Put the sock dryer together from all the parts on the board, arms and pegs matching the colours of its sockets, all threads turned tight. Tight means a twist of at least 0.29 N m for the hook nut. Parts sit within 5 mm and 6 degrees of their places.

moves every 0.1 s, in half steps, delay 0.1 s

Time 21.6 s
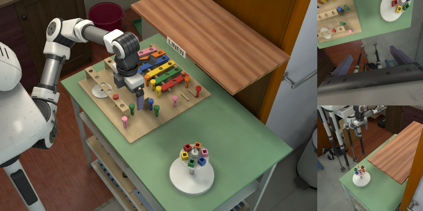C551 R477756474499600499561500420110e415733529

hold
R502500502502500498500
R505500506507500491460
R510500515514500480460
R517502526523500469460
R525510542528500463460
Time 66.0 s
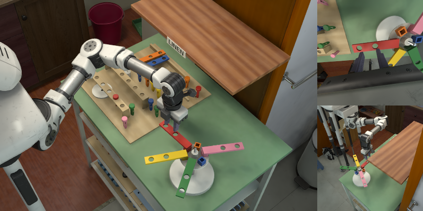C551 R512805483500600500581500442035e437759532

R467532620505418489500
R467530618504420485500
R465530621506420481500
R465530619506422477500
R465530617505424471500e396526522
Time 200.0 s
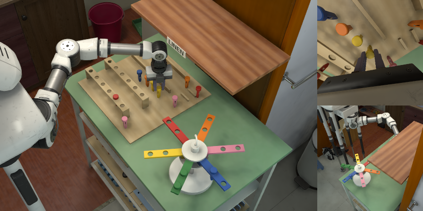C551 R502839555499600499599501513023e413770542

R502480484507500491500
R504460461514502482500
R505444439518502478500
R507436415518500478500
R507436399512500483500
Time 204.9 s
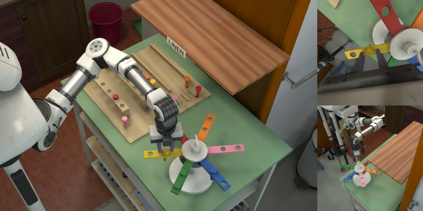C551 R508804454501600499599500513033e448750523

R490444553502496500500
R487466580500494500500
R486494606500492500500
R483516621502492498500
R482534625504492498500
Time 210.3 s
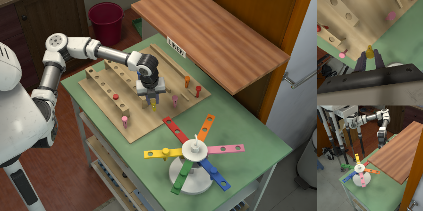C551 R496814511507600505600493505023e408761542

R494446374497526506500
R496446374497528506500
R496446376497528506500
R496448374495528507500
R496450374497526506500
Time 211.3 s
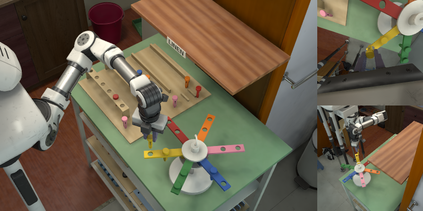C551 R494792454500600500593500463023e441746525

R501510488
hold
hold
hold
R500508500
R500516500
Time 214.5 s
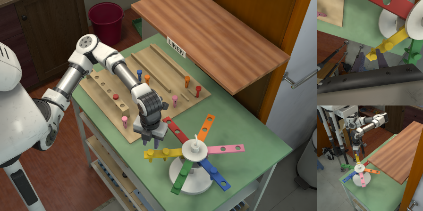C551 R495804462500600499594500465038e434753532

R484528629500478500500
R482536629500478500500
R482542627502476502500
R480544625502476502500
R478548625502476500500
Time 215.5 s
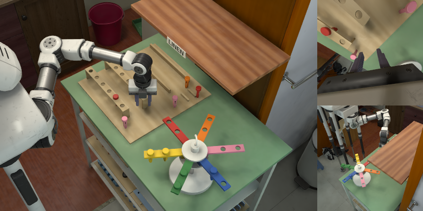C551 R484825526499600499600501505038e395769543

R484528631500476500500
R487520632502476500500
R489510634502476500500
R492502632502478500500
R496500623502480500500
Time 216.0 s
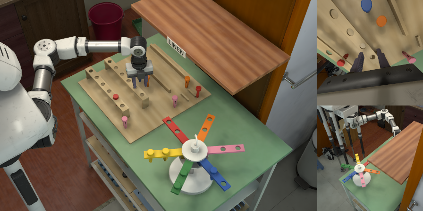C551 R480831559499600498597501526038e392772544

R496502609502482500500
R497506579502486500500
R499506548502492500500
R502504520
hold
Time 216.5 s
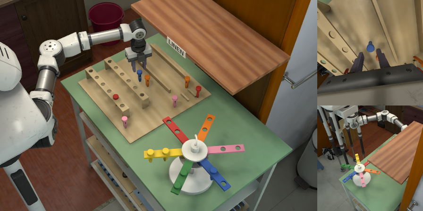C551 R479832580499600499593502538038e397773544

R502500500500500500500
hold
hold
R502508498
R500516498
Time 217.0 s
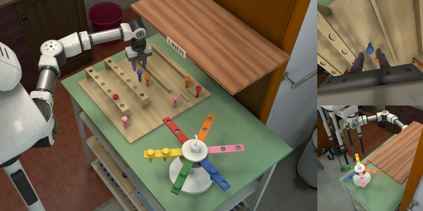C551 R479832580499600499593502538038e397773544

R500526498
R500528500
R500526500
R500518502
R500510500
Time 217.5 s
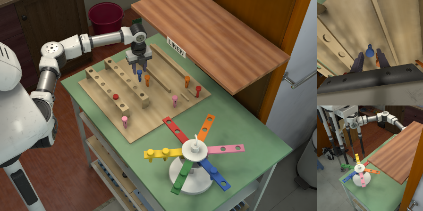C551 R479838580499600499593502538038e397776544

hold
hold
R500500500500500500462
hold
hold
hold
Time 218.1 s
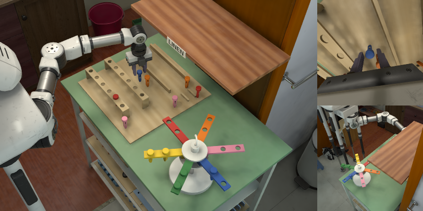C551 R479839580499600499593502538025e397777544

hold
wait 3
R495488494502500498500
R489474487505500493500
R483448472511500487500
R481428452514500480500
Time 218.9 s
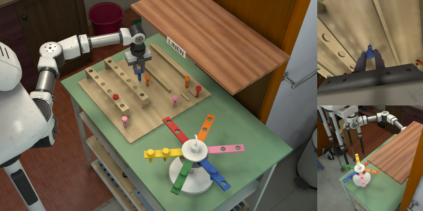C551 R478836578502600501593498538023e390774544

R486416429514500480500
R496414412512500483500
R513422398509500487500
R524432391505500491500
R538444387
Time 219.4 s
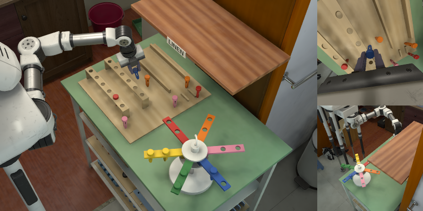C551 R477815558517598513591479537023e378764540

R546452386e553468502
R551460384498500502500
R549464382496500504500
R547464380496500504500
R543466381496500504500
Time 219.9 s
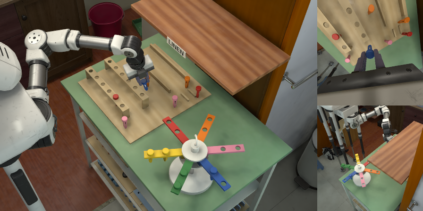C551 R489803529516598513591480537023e394754540

R539468379496500504500
R537470377494500505500
R532470376494500505500e588478480
R530470376496500504500e597498481
R527472376496500504500e598494473
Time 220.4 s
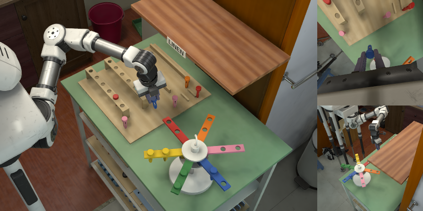C551 R498795498512599510591485538023e416747536

R528474376496500504500
R532474376494500505500
R539474377494500505500e605490446
R549474382494502505500e614506439
R560476387496502504500e611502427
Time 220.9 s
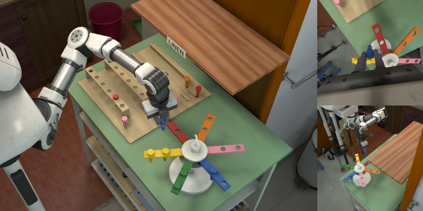C551 R507788467507600507592491538023e442744523

R573476395496500504500
R581474400496500504500
R593476409494500503500
R602480418496500502500
R608484426496500502500
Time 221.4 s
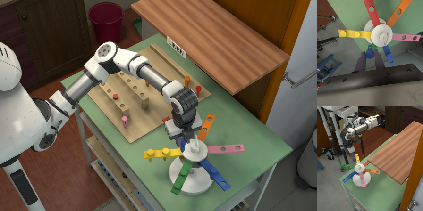C551 R527783441501600504592497538023e466742499

R611490429496500502500
R608506436
R600526443498500500500
R578550457498500500500
R551564474
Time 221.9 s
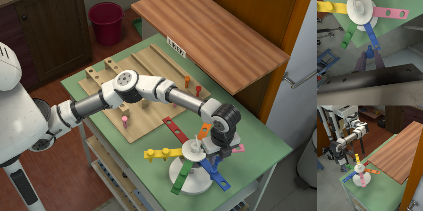C551 R553785424497600502592502538023e481749469

R527560493
R512544501
R504522502
hold
hold
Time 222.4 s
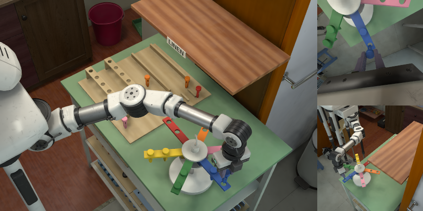C551 R558796422498600501592501538023e483753467

hold
R498508502
R498518502
R500526502500500502500
R502530502
R502536500
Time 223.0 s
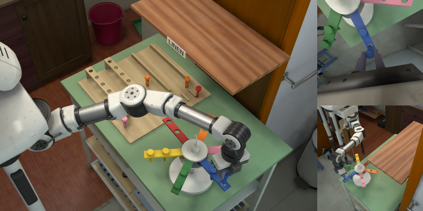C551 R557800422497600501592502538023e483755468

R500542500
R500544500
R500542500
R500532500
R500520502
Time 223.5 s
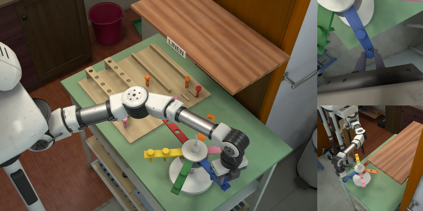C551 R557810422497600501592502538023e484760471

R502508500
hold
R500500500
hold
R500500500500500500510
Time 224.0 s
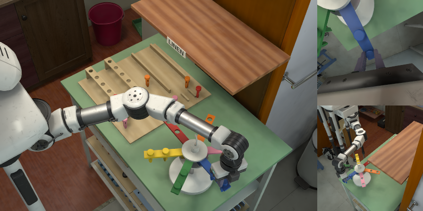C551 R558812422497600502592502538023e484761471

hold
hold
hold
hold
hold
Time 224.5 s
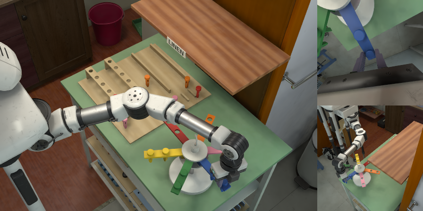C551 R558812422497600502592502538033e484761471

hold
hold
R496488504499500494500e492482517
R495472509501500488505
R492446519504500477500
R489426527505500469500
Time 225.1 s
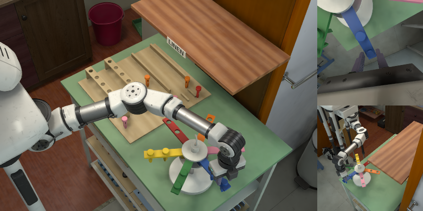C551 R557806424506600502592494538035e481755476

R485410546504498459500e451446588
R483406562503498457500e447466599
R485416580502496460500e449494602
R490434594500494468500e444502597
R494462609496490478500e442506591
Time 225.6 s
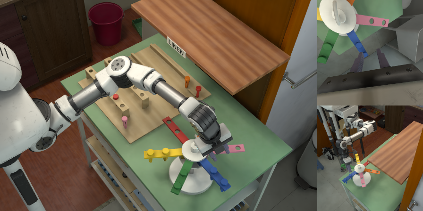C551 R554785441539592505583462540038e468748500

R493488617494488487500e441512583
R486514624491488495500
R477534623490490499500
R465546619486490502500
R454554612486492502500
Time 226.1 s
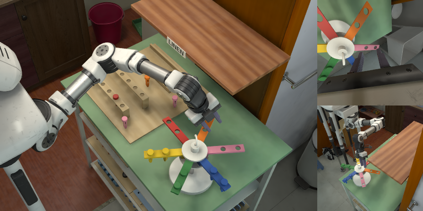C551 R549788471545590502576461551038e451755522

R445560607484492504500
R441564601484492504500
R436568596484494504500
R430570592484494504500
R429572588484496504500
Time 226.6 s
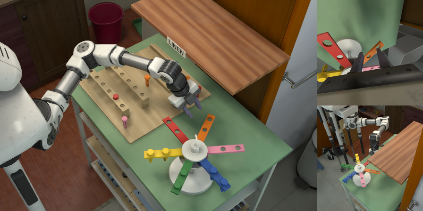C551 R533804496543590492574470561038e428770538

R431574588485496506500
R438572593483494506500
R447570599483492508500e429566512
R464568607485492510500e452556505
R486562608487490511500
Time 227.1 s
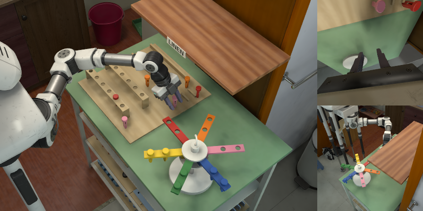C551 R518822520539590481571484568038e408786543

R518550609489488513500
R548530603494488515500
R575516594496488517500
R594504586500488516500
R595500572502490514500
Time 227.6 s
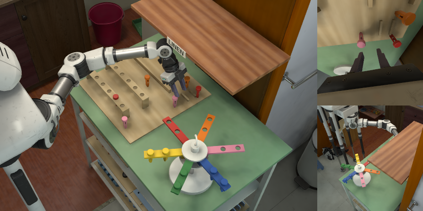C551 R531831546528593477565499576038e426785539

R585500561503492512500
R565502543503492508500
R547506527503494506500
R526506515
R513502505
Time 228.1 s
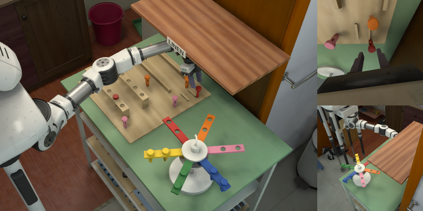C551 R545833556522595479562503579038e452780526

hold
hold
hold
R502506498
R504514498
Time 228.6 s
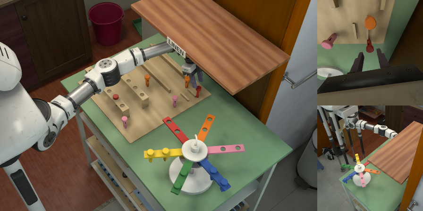C551 R545833556522595480562502579038e452780526

R508524495
R509528495
R507526493
R504518496
R502510498
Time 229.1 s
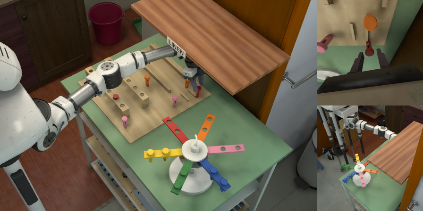C551 R546839554522595480561503579038e453783525

hold
hold
R500498500500500500462
hold
hold
hold
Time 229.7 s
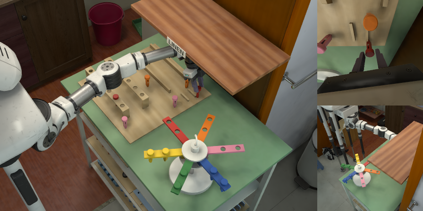C551 R547840554522595480562503579024e453783525

hold
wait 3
R504496496504498496500
R505492489507498491500
R501486474512498483500
R497478458517496476500
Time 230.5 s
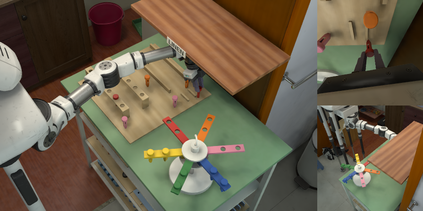C551 R547838553526595483561497579023e446784530

R485468437519496474500
R475462420517496474500
R461458406515496476500
R448454397514498478500
R440450392509500487500e434482519
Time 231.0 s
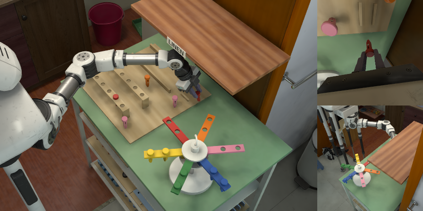C551 R542829535548588501553470580023e422781541

R440444392503500494500e455478511
R448436395496502504500
R456428398490504515500
R467420401483504526500
R473416402477506531500
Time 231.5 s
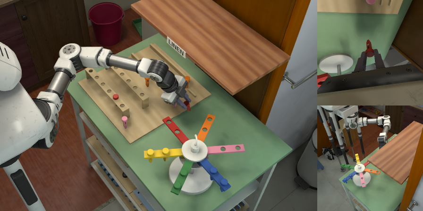C551 R529812510547588499554472580023e419772541

R477418400477506531500
R474424394481506528500
R472438394486506522500
R473458406490504515500
R480480432493502509500
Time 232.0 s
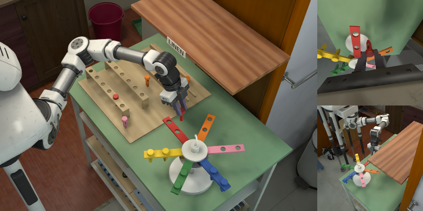C551 R522794484526595484561497579023e431760535

R490502461
R496510484
R500508496498500500500
R500502498
hold
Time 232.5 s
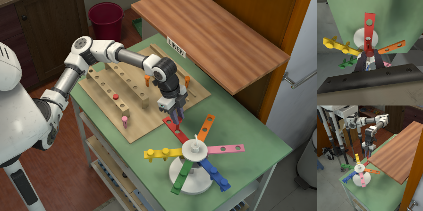C551 R520794477523595481561501579023e432760535

hold
R500508500
R500516500
R500526502
R500530502
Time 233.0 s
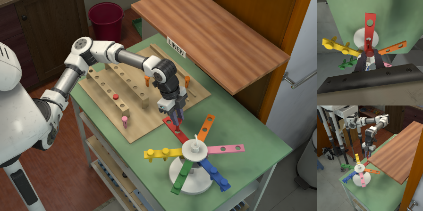C551 R520796477524595481561501579023e432762535

R498536500
R500540500
R500544502
R500542502
R500532502
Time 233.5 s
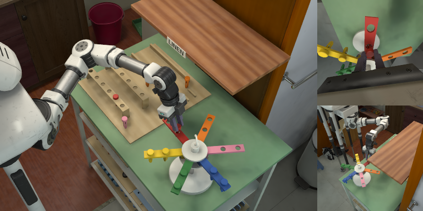C551 R520807477524595481561501579023e432766536

R500520500
R500510500
hold
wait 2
R500500500500500500510
hold
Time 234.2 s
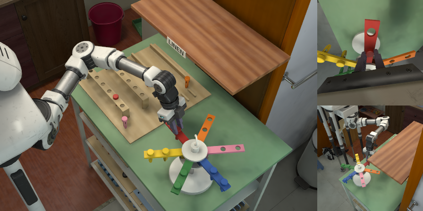C551 R520809477524595481561501579023e431768537

hold
hold
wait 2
R495490507502502500500
R488480517504508500505
R479476545510522497500
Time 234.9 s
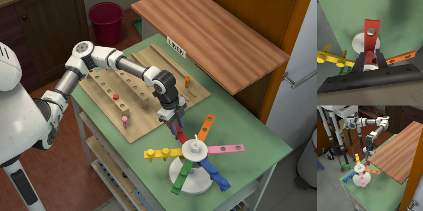C551 R520808478523595481562500579033e430767537

R472478570517536494500
R465488599523550491500
R460496613529560491500
R457508623531564492500
R457518623532566494500
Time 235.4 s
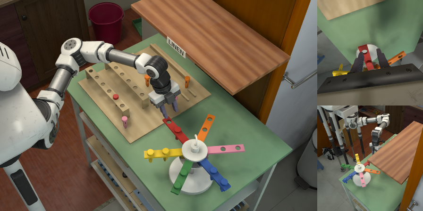C551 R511805500524596489587484547038e414768542

R457532621532564496500
R459540619532564498500
R459546617530564501500
R459546619530564503500
R459544619530564503500
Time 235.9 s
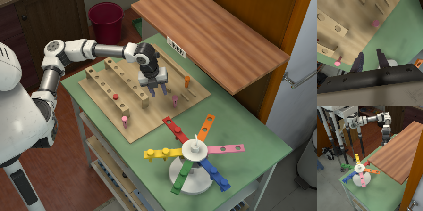C551 R500814530524597501597477488038e397775544

R459540619533564504500
R459534621533564506500e449516498
R459532619531564507500e457514497
R466534610527558507500
R474540593525548507500
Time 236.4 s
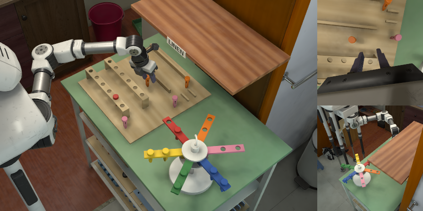C551 R490824560524596513575490434038e386779543

R487538562517530506500
R498532532508514503500
R503518510
R500508502502502500500
R500500500
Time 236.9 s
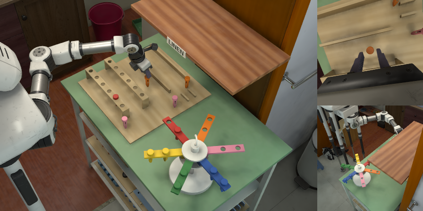C551 R487832571524596517561499421038e385781543

hold
hold
R500506500
R502514502
R504524504
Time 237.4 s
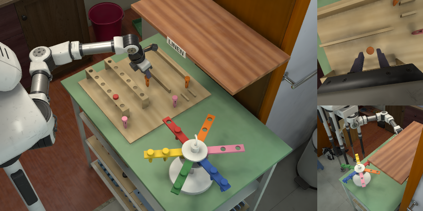C551 R487833572524596518561499420038e385782543

R509528505
R507526505
R504518504
R502508502
hold
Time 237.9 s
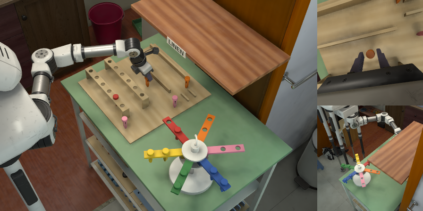C551 R489838573524596517561499420038e386784543

hold
R500500500500500500462
hold
hold
hold
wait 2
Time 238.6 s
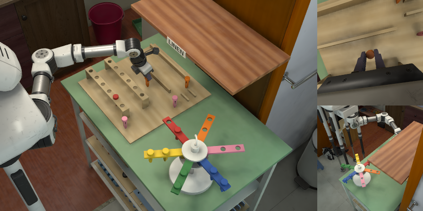C551 R489838573524596518561499420023e386784543

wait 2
R505492491
R513484476
R531470450e527488503
R544462429e539482504
R556452409e551478504
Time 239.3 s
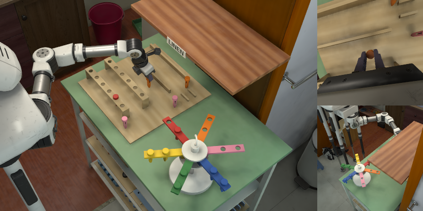C551 R493834566524595518561499421022e391782544

R561448399
R565448394
R565448394
R565446394
R563446394
